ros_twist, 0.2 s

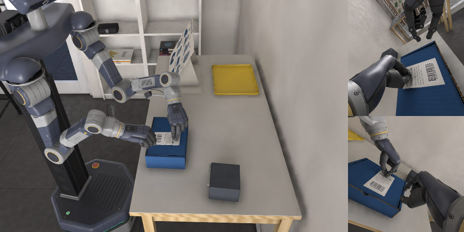R 489 -161 926, 33 19 -93, 92 16 36, 6, tips 15 32 124, 15 62 126, 7 43 74, -10 40 66, -22 39 60. L 563 -55 887, 6 -11 -99, -44 89 -12, 0, tips 16 -45 123, 24 -50 125, 7 -49 124, -10 -43 56, -22 -42 51. Base. Camera 821 -925 1768, -22 73 -65, 97 25 -5

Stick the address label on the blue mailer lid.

right_twist: {linear: {x: 0.097, y: -0.068, z: -0.015}, angular: {x: -0.01, y: 0.43, z: -0.04}}
right_gripper: {position: 0.006}
right_thumb: {thumb_x: 0.000, thumb_y: 0.000, thumb_z: 0.000}
right_index: {index_x: 0.000, index_y: 0.000, index_z: 0.000}
right_middle: {middle_x: 0.000, middle_y: 0.000, middle_z: 0.000}
right_ring: {ring_x: 0.000, ring_y: 0.000, ring_z: 0.000}
right_little: {little_x: 0.000, little_y: 0.000, little_z: 0.000}
left_twist: {linear: {x: 0.000, y: 0.000, z: 0.000}, angular: {x: 0.00, y: 0.00, z: 0.00}}
left_gripper: {position: 0.000}
left_thumb: {thumb_x: 0.000, thumb_y: 0.000, thumb_z: 0.000}
left_index: {index_x: 0.000, index_y: 0.000, index_z: 0.000}
left_middle: {middle_x: 0.000, middle_y: 0.000, middle_z: 0.000}
left_ring: {ring_x: 0.000, ring_y: 0.000, ring_z: 0.000}
left_little: {little_x: 0.000, little_y: 0.000, little_z: 0.000}
cmd_vel: {linear: {x: -0.001, y: 0.001}, angular: {z: 0.00}}
